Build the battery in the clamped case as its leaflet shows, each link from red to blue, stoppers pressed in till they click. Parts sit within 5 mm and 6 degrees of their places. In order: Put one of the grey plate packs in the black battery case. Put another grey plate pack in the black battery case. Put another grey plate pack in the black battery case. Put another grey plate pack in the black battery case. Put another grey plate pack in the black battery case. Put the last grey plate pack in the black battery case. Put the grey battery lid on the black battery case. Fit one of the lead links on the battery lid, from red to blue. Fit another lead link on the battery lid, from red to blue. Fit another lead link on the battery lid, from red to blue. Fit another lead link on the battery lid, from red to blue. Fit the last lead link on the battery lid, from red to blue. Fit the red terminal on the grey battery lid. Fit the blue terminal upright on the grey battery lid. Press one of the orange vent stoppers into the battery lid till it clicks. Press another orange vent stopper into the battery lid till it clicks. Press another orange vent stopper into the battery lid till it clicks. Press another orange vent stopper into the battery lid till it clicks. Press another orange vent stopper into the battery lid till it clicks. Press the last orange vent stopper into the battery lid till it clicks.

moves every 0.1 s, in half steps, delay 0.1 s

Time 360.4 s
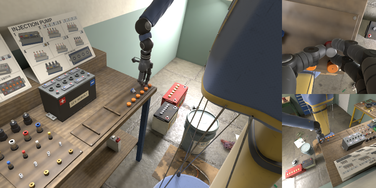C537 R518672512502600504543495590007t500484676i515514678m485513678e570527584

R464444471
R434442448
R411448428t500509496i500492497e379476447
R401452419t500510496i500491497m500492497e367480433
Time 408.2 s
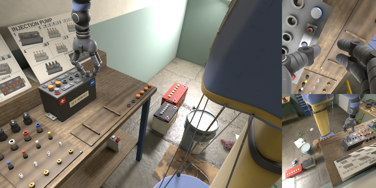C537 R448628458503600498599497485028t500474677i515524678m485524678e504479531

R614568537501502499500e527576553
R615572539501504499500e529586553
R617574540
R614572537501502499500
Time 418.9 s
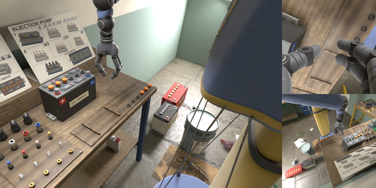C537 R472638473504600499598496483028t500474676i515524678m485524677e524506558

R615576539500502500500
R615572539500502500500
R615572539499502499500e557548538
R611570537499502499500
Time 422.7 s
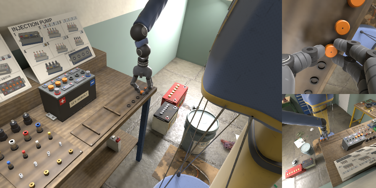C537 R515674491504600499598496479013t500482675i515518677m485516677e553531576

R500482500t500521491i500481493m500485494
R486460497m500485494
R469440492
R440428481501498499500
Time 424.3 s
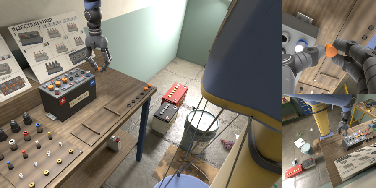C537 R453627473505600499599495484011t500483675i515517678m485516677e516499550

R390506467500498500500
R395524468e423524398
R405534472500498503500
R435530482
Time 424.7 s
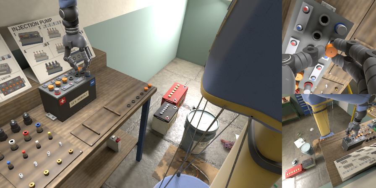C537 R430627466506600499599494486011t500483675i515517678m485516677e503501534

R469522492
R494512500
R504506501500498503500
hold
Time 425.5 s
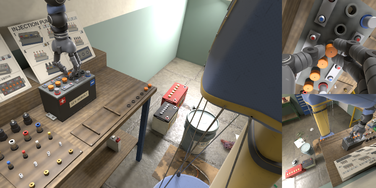C537 R420632463505600499599495487011t500483675i515517678m485516677e498504527

R506506500
R504512498501500501500
R504516498503500500500
R504514501
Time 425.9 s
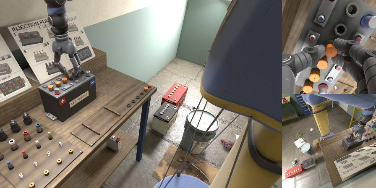C537 R420634463504600500599496487011t500483675i515517678m485516677e498505526

R503510500501500501500i500481492
hold
R504502501
hold
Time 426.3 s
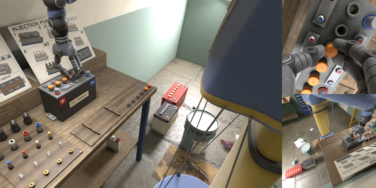C537 R420636463504600501599496487011t500483676i515517678m485516677e497506525

hold
R503506500t500524488i500478490m500482492
R503510500t500527486i500476489m500479491
R503512500i500475489
R504516501t500527486m500479491
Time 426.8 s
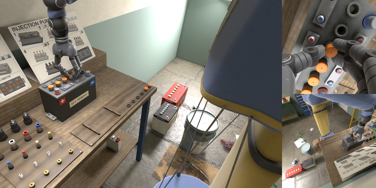C537 R420636463504600501599496487010t500483675i515517677m485516677e497506525

hold
hold
Rt500528485i500477490
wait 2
R504510501t500515494i500488496m500489496
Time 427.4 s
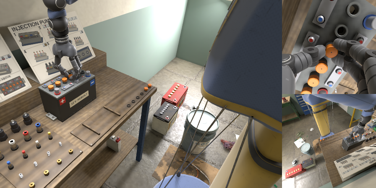C537 R420636463504600501599496487010t500484675i515517677m485516677e497506525

R504506501t500499500i500499500m500499500
R504504501t500498500i500501500m500501500
R504502501t500498500i500502500m500502500
R504500501t500498500i500502500m500502500
R507496501
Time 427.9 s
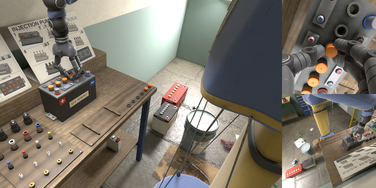C537 R420636463504600501599496487015t500481675i515519678m485518677e497506525

R509482503m500501500
R516466507t500497500i500503500m500503500
R546454516500502500500t500496500i500504500m500504500
R581452528t500496501m500504501
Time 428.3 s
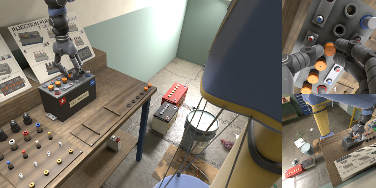C537 R422633463504600501599497487019t500479676i515521678m485520677e498504527

R610462539499502499500m500503501e545474563
R621474544499502499500t500498501
R625496545
R621516544499502499500m500501500
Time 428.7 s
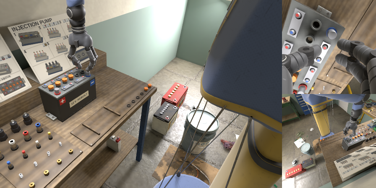C537 R441625470503600501599497485027t500475677i515524678m485523678e510497543

R620538543497504497500
R618552541
R618564541500502497500e546544544
R618570541500502497500e548544543
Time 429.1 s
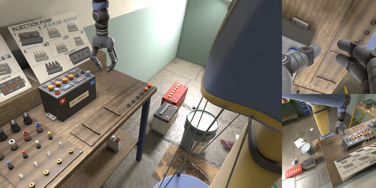C537 R466631479503600500599497483028t500474677i515524678m485524678e525502559

R615572541e549546541
R617574543499502499500
R615572541
R617572540500504500500
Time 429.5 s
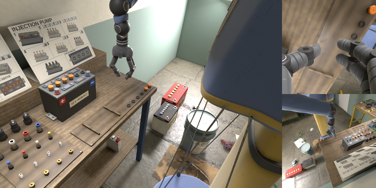C537 R489646487504600500598496482028t500474677i515524678m485524678e539511570

R615574539e563548535
R613572539499502499500
R591556532
R567540523
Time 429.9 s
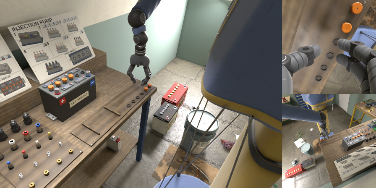C537 R512660495504600499598496480028t500474677i515524678m485524678e555520579

R534520513
R513510504500502500500
hold
hold
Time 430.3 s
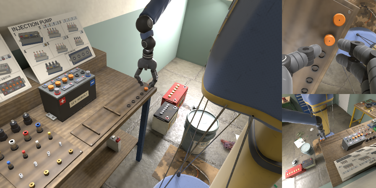C537 R521666498504600499598496480028t500474677i515524678m485524678e563524582

hold
R503500503
hold
R503502503
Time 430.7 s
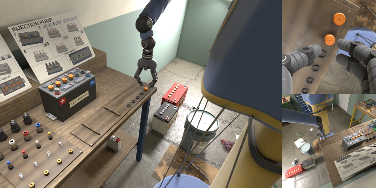C537 R521666498504600499598495479028t500474677i515524678m485524678e563524582

hold
R501502501
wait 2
R504508507
R506518511501498501500
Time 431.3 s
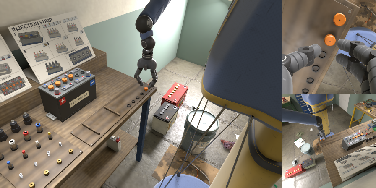C537 R521666498504600499598495479028t500474677i515524678m485524678e563524582

R506532514
R503538511
R504532507e484518490
R503522503e481510490
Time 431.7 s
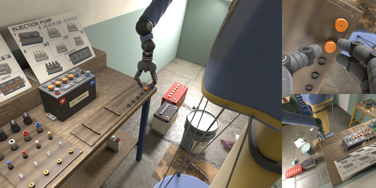C537 R521671500504600500598496480028t500474677i515524678m485524678e564528582

R501512501
hold
hold
Rt500505500i500497500m500496500
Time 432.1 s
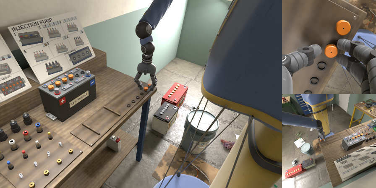C537 R521675501504600500598496480028t500474677i515524678m485524678e563529581

Ri500496500m500495500
Rt500505500i500496500
Rt500505500i500496500m500495500
Rt500505500i500496500m500495500
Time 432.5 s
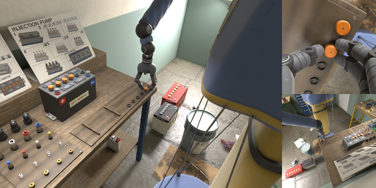C537 R521674501504600500598496480018t500479677i515520678m485520678e563529582

Rt500501500i500496500m500499500
Rt500503499i500499500m500498499
Rt500507497i500496498m500495498
Rt500512495i500494497m500492497
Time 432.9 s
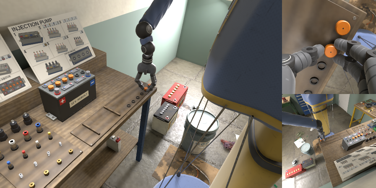C537 R521674501504600500598496480016t500481677i515519678m485519678e563529582

Rt500509497i500495498m500494498
hold
Rt500507497i500494498
hold
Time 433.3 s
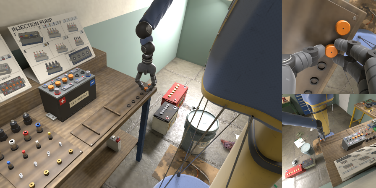C537 R521674501504600500598496480013t500483676i515519678m485518678e563529582

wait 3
R503502500
hold
hold
R503500500
hold
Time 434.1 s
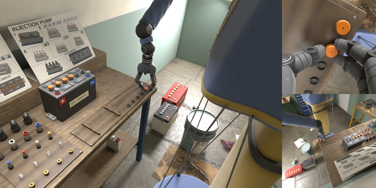C537 R521675501504600500598496480013t500483676i515519678m485518678e563529581

Rt500509497i500493498m500493498
R503494500t500514494i500489496m500489496
R500482500t500515493i500488495m500488495
R486460497500510500500t500516493i500487495
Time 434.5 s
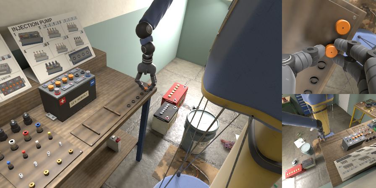C537 R521674500504600500598496480013t500483676i515518677m485517678e563529582

R465442494500520500500t500515494
R430434486500538500500t500516493m500487495e447466480
R406434479500552500500t500519492i500485495m500486495e429462470
R391436475499560499500t500521491i500483494m500484494
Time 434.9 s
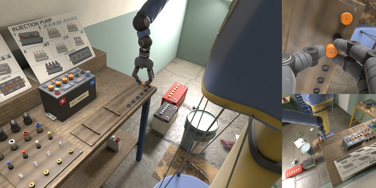C537 R514663499503600499594496466012t500483676i515518677m485517677e560523581

R386436474500562500500t500522490i500482493m500483493
R388438476501564499500
R388436476500564500500e424478455
R388438476500564500500e425478454
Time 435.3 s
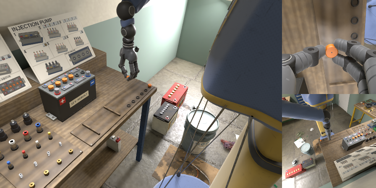C537 R490650494503600497570496429011t500484676i515518677m485517677e547517575

R388438476501562501500e425480451
R388440476501562501500e424484446
R386440477501564501500
R388450476500564500500e421490438
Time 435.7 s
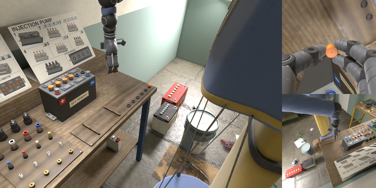C537 R466636488502600496532496405011t500484676i515518677m485517677e535511567

R389464474500562500500
R393486475501558501500e413478423
R405506478501552501500e419492423
R435518487500536503500e442516445
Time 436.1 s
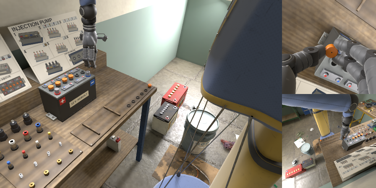C537 R442629483501600495487496401011t500484676i515518677m485517677e521508555

R469524495500518503500e465530464
R493512502502506504500
R503504503t500516493i500486494m500486495
Rt500514494i500487495m500488496
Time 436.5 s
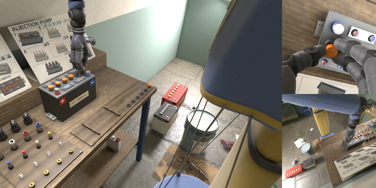C537 R432632481499600496470496405011t500484676i515518677m485517677e515509549

R503502500
hold
hold
R503502503
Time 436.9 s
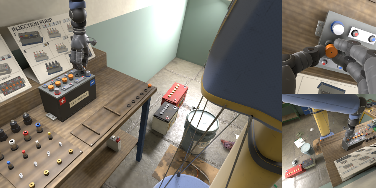C537 R432632481499600496470496405012t500483676i515518677m485517678e515509549

R504506504
R506512506
R504514504
R503514503
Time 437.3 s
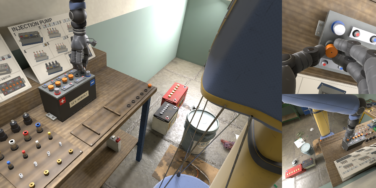C537 R433633481499600496470496405012t500483676i515518677m485517678e515510550

R504512501t500515494i500486495m500487495
Rt500518492i500484494m500485494
Rt500520491i500482493m500483493
Rt500521490i500482492
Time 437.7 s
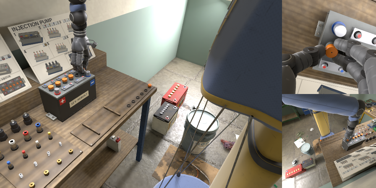C537 R432635481499600496470496405012t500484676i515518677m485517678e515512550

Rm500482493
Rt500524488i500479491m500479491
R503506503t500527486i500476490m500477490
R503510503t500528485i500476489m500476489
R504512501
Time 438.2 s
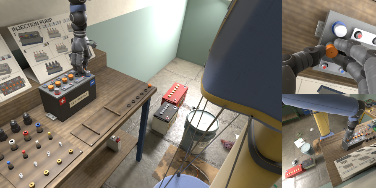C537 R432636481498600496470496405011t500484676i515518677m485517677e515512550

R504514501
hold
hold
hold
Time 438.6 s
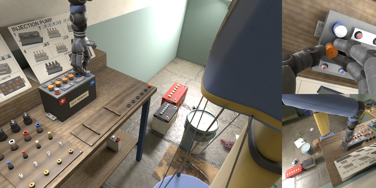C537 R432636481498600496470495405010t500484675i515517677m485516677e515512549

R504508501t500514494i500488496m500488496
R504506501t500500501i500499500m500499500
R504504501t500499500i500501500m500501500
R503502500t500498500i500502500m500503500
R503502500t500498499i500502500
R503498500m500502500
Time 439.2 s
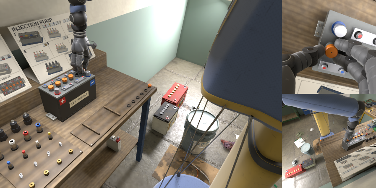C537 R432636481498600496470496405015t500482676i515520677m485518677e515512549

R503488500i500501500
R509476503t500496500i500503500m500503500
R530462509t500495500i500504500m500503500
R557454519499502499500t500495501i500502501m500503501
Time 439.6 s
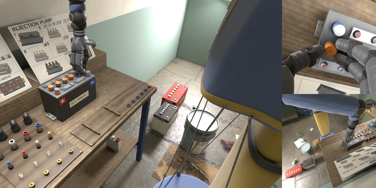C537 R432634481498600496470496405019t500479676i515521677m485521677e515511550

R587470531i500501501e541484542
R608496537e552494550
R618524538m500501500
R615540539
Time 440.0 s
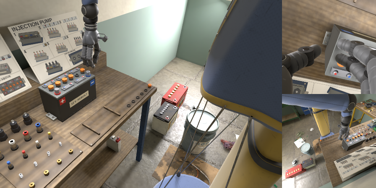C537 R448628486498600496469496405027t500475676i515524678m485524678e527507561

R615552539
R614556537
R615558539i500501500e564536540
R618560539e563530535
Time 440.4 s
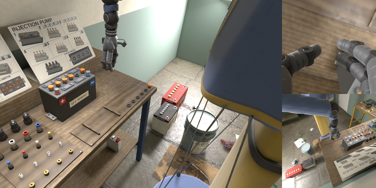C537 R472638494498600496469496405027t500475677i515524678m485524678e543513573

R615558539
R615558539
R615558539
R615558539e577532527
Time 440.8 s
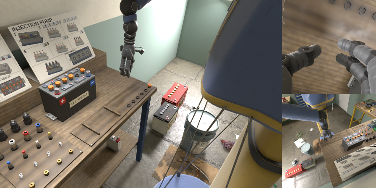C537 R495650501499600496469496405028t500475677i515525678m485524678e561519582

R615560539e578526525
R610556536
R591546529
R564530520
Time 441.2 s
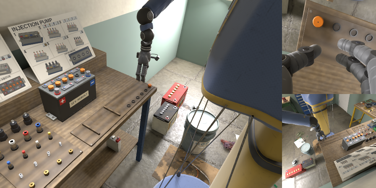C537 R518662509499600496469496405028t500475677i515525678m485524678e581525588

R531516511
hold
hold
R501500501
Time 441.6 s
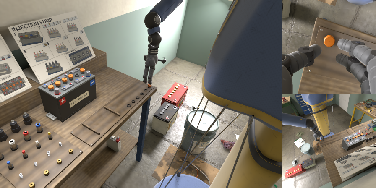C537 R526666512499600496469495405028t500475677i515525678m485524678e589527590

R504502501
R508510500
R511520500501498501500
R514530500
